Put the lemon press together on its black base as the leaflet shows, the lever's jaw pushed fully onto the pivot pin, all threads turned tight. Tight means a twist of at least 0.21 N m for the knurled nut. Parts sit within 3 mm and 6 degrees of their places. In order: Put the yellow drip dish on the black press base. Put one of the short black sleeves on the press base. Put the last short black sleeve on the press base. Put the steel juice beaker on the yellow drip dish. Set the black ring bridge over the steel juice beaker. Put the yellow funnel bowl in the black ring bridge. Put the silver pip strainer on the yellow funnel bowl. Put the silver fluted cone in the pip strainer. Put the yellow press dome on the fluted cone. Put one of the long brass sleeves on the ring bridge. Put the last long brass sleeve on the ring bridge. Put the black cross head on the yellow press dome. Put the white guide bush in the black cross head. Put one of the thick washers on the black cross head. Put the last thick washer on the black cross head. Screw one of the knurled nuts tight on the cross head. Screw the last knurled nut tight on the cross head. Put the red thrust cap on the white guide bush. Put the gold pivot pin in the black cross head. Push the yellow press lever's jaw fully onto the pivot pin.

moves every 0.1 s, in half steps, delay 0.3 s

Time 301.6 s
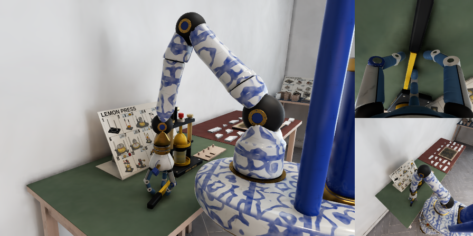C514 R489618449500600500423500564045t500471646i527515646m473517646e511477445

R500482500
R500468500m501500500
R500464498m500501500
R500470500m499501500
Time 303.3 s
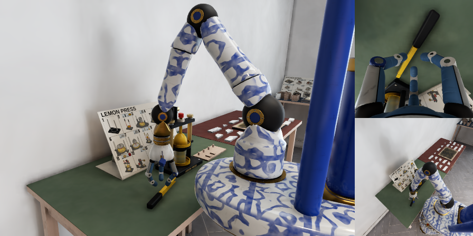C514 R489610448500600500409500541028t500477645i519511645m482510645e519471446

hold
hold
R502516500t500505500i496498500m505497500
R504532501
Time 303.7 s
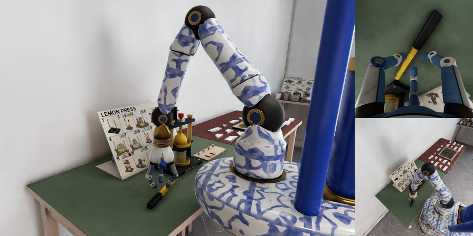C514 R489611448500600500409500540036t500474647i522513646m478513647e518472446

R502534498t500506500i496498500m505497500
R500528498t500505500i496498500m505497500
R500516500t500505500i497497500m505497500
Rt500505500i497497500m505497500
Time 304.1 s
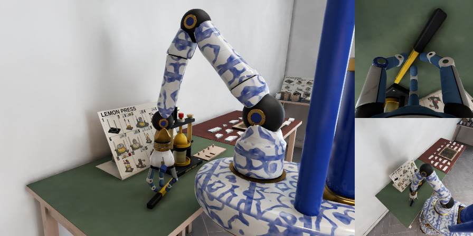C514 R489616448500600500409500540028t500478647i519512646m481511647e515474446

R500500500t500501500i496497500m505497500
R500500500t500500499i496496500m505497499
Ri496496500m506496499
Ri496496500m506496499
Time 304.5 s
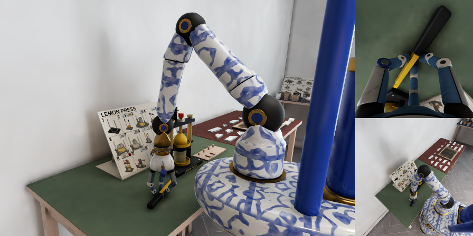C514 R489619448500600500409500541018t500483647i516510647m486508647e511477446

Ri495497500m505496499
Rt500501500i495497500m506496499
Ri499499499m502498498
Rt500513494i487491491m515490490
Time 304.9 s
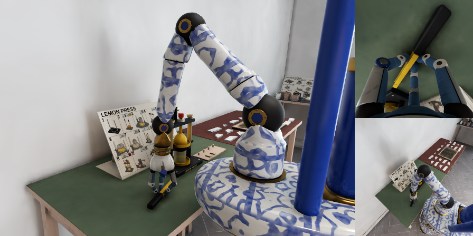C514 R489619448500600500409500540012t500481647i511507647m491506648e511477446

Rt500525487i475484479m526483478
Rt500531480i468480469m532479468
hold
Ri469481470
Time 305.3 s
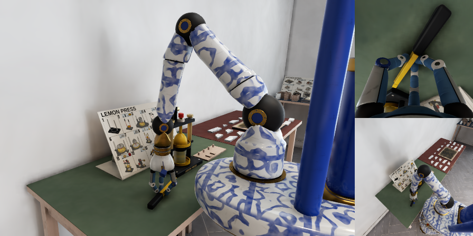C514 R489619448500600500409500540006t500482647i507505646m495505646e511477445

Rm532479468
Rt500529482
hold
hold
hold
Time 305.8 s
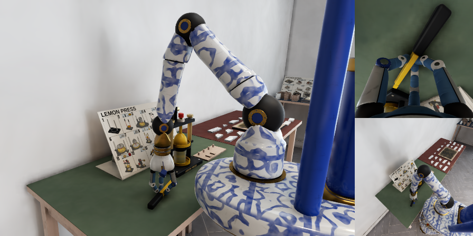C514 R489619448500600500409500540004t500483646i506505645m496505646e511477445

hold
R500496500
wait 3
R500486500
R500472498
R502470498
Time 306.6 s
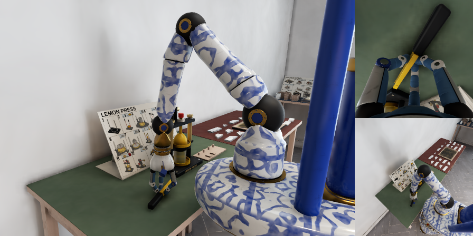C514 R489619448500600500409500540004t500483646i506505645m496505645e511477445

R502474500
R502484502
R500492500
hold
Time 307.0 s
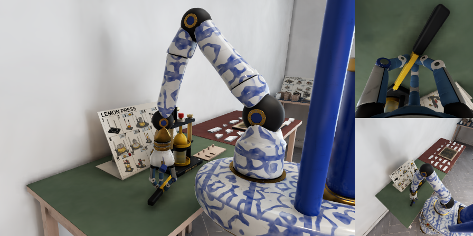C514 R489614447500600500409500541004t500483646i506505645m496505645e515474445

hold
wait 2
R500500500
hold
hold
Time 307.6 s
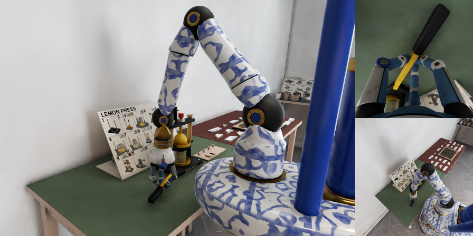C514 R489612448500600500409500540004t500483646i506505645m496505645e517472445

hold
R500480500
R500458500e542476506
R500432500m531479468
R502410500
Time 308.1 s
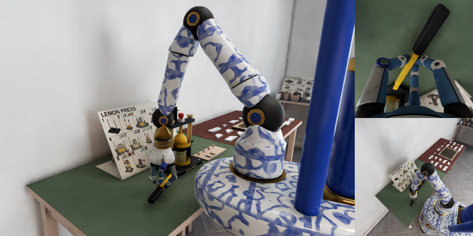C514 R489612448500600500409500540004t500483646i506505645m496505645e517473445

R502396498
R500388500
R500386502
R502386502498498500500
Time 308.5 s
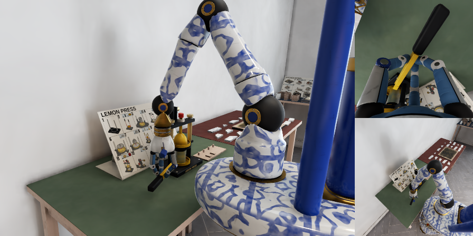C514 R489599448500600500409500541004t500483646i506505645m496505645e529464444

R507388507498492498500
R513390518498484498500
R528408543496466497500
R542428567496448497500
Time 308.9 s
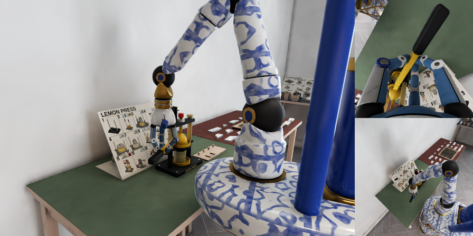C514 R490574448500600500408500540004t500483646i506505645m496505645e546455430

R552452583496434497500
R559470590496428497500
R564478595496426497500
R564478597496424497500
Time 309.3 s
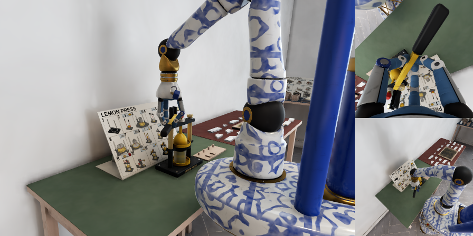C514 R496554457501600499401501517004t500483646i506505645m496505645e554452417

R563480594494424497500
R561484592494428497500
R551502577496440497500
R540522557498456498500
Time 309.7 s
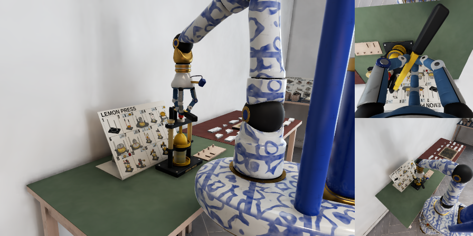C514 R509549476503600496407501463004t500483646i506505645m496505645e555452422

R521532532500476498500
R508532513500490500500e506506525
R502520502
R500506500
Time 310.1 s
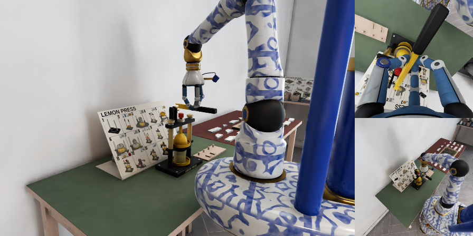C514 R520549492506600494432500426004t500483646i506505645m496505645e556454432

hold
hold
hold
hold
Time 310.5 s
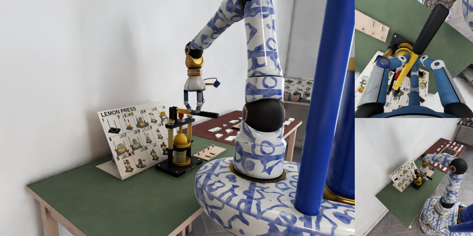C514 R521554494506600494436500423004t500483646i506505645m496505645e557455436

hold
R497498506
R492498511
R490500513
R490500511
R493498505
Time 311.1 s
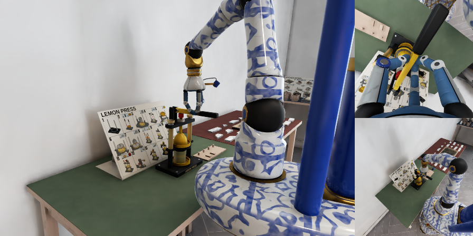C514 R521554495506600495436500423004t500483646i506505645m496505645e556455436

hold
hold
hold
hold
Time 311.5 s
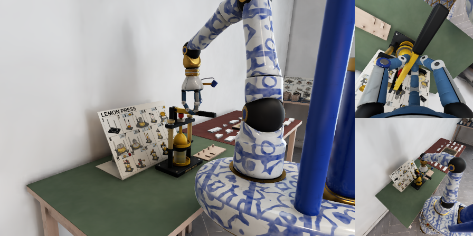C514 R519554496506600495436500423004t500483646i506505645m496505645e556456439

R493498503502502500500
R485500508
R484502510504502503500
R487504508505502505500
R491502507505502505500
R491502505505500505500
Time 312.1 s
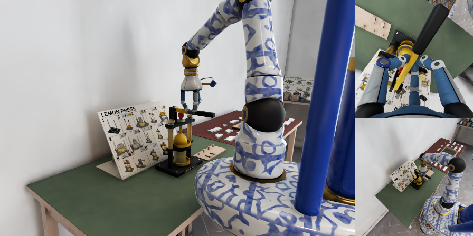C514 R517554497506600495435500424004t500483646i506505645m496505645e555456439

R495502503503500505500
hold
R500498500
hold
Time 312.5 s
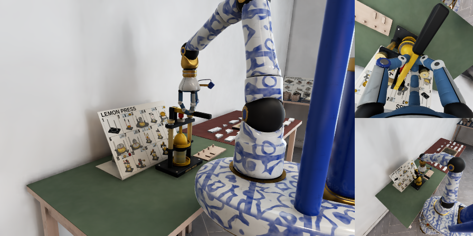C514 R515555499502600499434501425004t500483646i506505645m496505645e555456439

hold
hold
Rt500516492i482489487m518488486
Rt500499500i499500500m501500500
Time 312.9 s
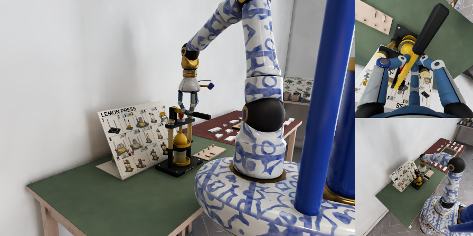C514 R515556499501600500434501425004t500483646i506505645m496505645e556456439

R500496500i501500500m499500500
R500492500t500499500i501501500m499500500
R500476500t500499499i501501499m499500499
R502460498t500499499i501501499m498501499
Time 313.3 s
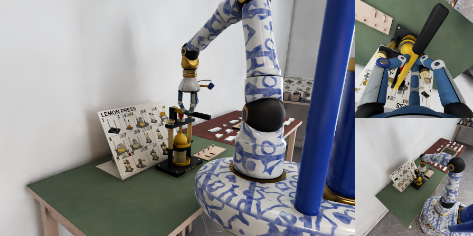C514 R515555499501600500434501425006t500482646i507505646m496505646e556456439

R509444493t500492499i510505500m488506499
R516432488t500487501i515508501m482509501
R525428480t500491501m484507501
R531432472500500502500t500497501i508504501
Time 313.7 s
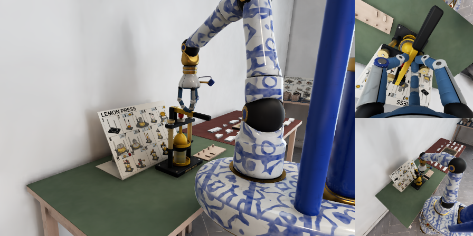C514 R515551499501600500434501425011t500480646i509506645m494506646e556455437

R528446478t500502500
R521462485i502501500
R511480494
Ri501500500
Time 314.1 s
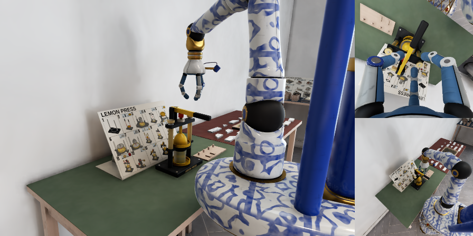C514 R520536495500600500434500425040t500469647i523514647m477514646e557452425

hold
hold
hold
hold
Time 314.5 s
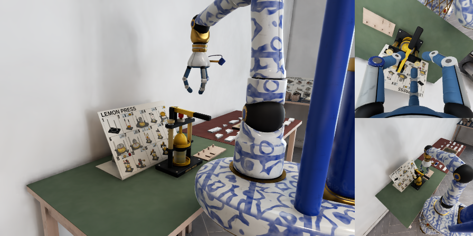C514 R522530493500600500434500425041t500471647i525515647m475515646e557452420

hold
hold
hold
hold
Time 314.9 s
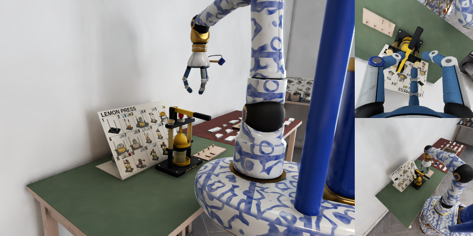C514 R522530493500600500434500425041t500471647i525514647m475515646e557452421

hold
hold
hold
hold
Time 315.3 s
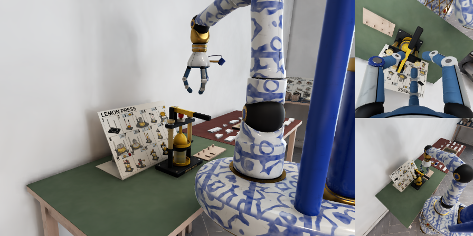C514 R522530493500600500434500425041t500471647i525514647m475515646e557452421

done
